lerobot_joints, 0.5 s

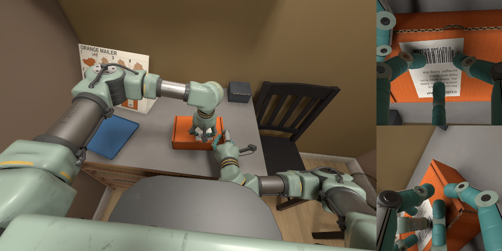R joints 42 34 -94 132 8 -121 -50, 461 -114 92, 95 1 -31, -31 0 -95, 14, tips 0 -16 147, 14 8 147, -13 7 146. L joints 85 10 -99 97 103 -96 60, 482 -24 88, 16 0 -99, -51 86 -8, 41, tips 0 28 146, 24 -13 146, -25 -15 146. Torso joints 407. Base. Head 5 52. Camera 99 6 615, 61 5 -79, 9 -100 0
{"right_j1.pos": 41.6, "right_j2.pos": 33.8, "right_j3.pos": -94.1, "right_j4.pos": 131.5, "right_j5.pos": 8.1, "right_j6.pos": -120.6, "right_j7.pos": -49.9, "right_grip.pos": 10, "right_thumb_x.pos": 0.0, "right_thumb_y.pos": -15.7, "right_thumb_z.pos": 147.1, "right_index_x.pos": 13.7, "right_index_y.pos": 7.6, "right_index_z.pos": 146.5, "right_middle_x.pos": -12.5, "right_middle_y.pos": 7.1, "right_middle_z.pos": 145.9, "left_j1.pos": 84.6, "left_j2.pos": 9.7, "left_j3.pos": -99.5, "left_j4.pos": 97.2, "left_j5.pos": 102.8, "left_j6.pos": -96.3, "left_j7.pos": 60.3, "left_grip.pos": 29, "left_thumb_x.pos": 0.0, "left_thumb_y.pos": 28.4, "left_thumb_z.pos": 146.0, "left_index_x.pos": 24.3, "left_index_y.pos": -13.4, "left_index_z.pos": 146.1, "left_middle_x.pos": -24.9, "left_middle_y.pos": -14.8, "left_middle_z.pos": 146.2, "t1.pos": 407.0, "forward.pos": 0.0, "left.pos": 0.0, "turn_left.pos": 0.0, "pan.pos": 5.0, "tilt.pos": 52.0}

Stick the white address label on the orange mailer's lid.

{"right_j1.pos": 42.4, "right_j2.pos": 35.2, "right_j3.pos": -94.5, "right_j4.pos": 132.6, "right_j5.pos": 7.3, "right_j6.pos": -120.1, "right_j7.pos": -50.3, "right_grip.pos": 30, "right_thumb_x.pos": 0.0, "right_thumb_y.pos": -27.7, "right_thumb_z.pos": 146.1, "right_index_x.pos": 24.7, "right_index_y.pos": 13.6, "right_index_z.pos": 146.5, "right_middle_x.pos": -28.8, "right_middle_y.pos": 20.9, "right_middle_z.pos": 146.8, "left_j1.pos": 85.7, "left_j2.pos": 9.9, "left_j3.pos": -99.5, "left_j4.pos": 98.2, "left_j5.pos": 104.3, "left_j6.pos": -96.6, "left_j7.pos": 61.1, "left_grip.pos": 57, "left_thumb_x.pos": 0.0, "left_thumb_y.pos": 53.9, "left_thumb_z.pos": 147.2, "left_index_x.pos": 47.8, "left_index_y.pos": -24.4, "left_index_z.pos": 147.2, "left_middle_x.pos": -36.9, "left_middle_y.pos": -21.8, "left_middle_z.pos": 146.2, "t1.pos": 406.7, "forward.pos": 0.0, "left.pos": 0.0, "turn_left.pos": 0.0, "pan.pos": 5.2, "tilt.pos": 52.0}
